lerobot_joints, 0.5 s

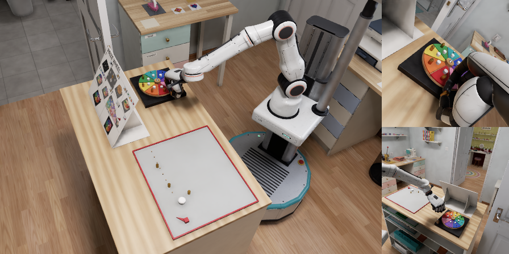R joints 38 18 107 -66 60 85, 432 -459 73, -1 -5 -100, -30 -95 5, 0, tips 24 51 154, 26 78 156, 9 64 89, -15 61 79, -31 59 72. Torso joints 464. Base. Camera 1360 394 1267, -52 -40 -75, -65 75 5
{"j1.pos": 38.4, "j2.pos": 17.6, "j3.pos": 107.3, "j4.pos": -66.5, "j5.pos": 59.9, "j6.pos": 84.7, "grip.pos": 0, "thumb_x.pos": 24.3, "thumb_y.pos": 50.6, "thumb_z.pos": 153.9, "index_x.pos": 26.3, "index_y.pos": 78.4, "index_z.pos": 156.3, "middle_x.pos": 9.1, "middle_y.pos": 63.8, "middle_z.pos": 88.6, "ring_x.pos": -14.6, "ring_y.pos": 60.6, "ring_z.pos": 79.2, "little_x.pos": -31.3, "little_y.pos": 59.1, "little_z.pos": 72.1, "t1.pos": 464.0, "forward.pos": 0.0, "left.pos": 0.0, "turn_left.pos": 0.0}

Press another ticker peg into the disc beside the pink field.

{"j1.pos": 48.8, "j2.pos": 17.8, "j3.pos": 108.4, "j4.pos": -67.5, "j5.pos": 52.4, "j6.pos": 83.3, "grip.pos": 0, "thumb_x.pos": 25.8, "thumb_y.pos": 61.9, "thumb_z.pos": 149.5, "index_x.pos": 27.9, "index_y.pos": 67.8, "index_z.pos": 150.6, "middle_x.pos": 9.1, "middle_y.pos": 63.3, "middle_z.pos": 88.9, "ring_x.pos": -14.5, "ring_y.pos": 60.4, "ring_z.pos": 79.0, "little_x.pos": -30.6, "little_y.pos": 59.2, "little_z.pos": 72.6, "t1.pos": 464.0, "forward.pos": 0.0, "left.pos": 0.0, "turn_left.pos": 0.0}
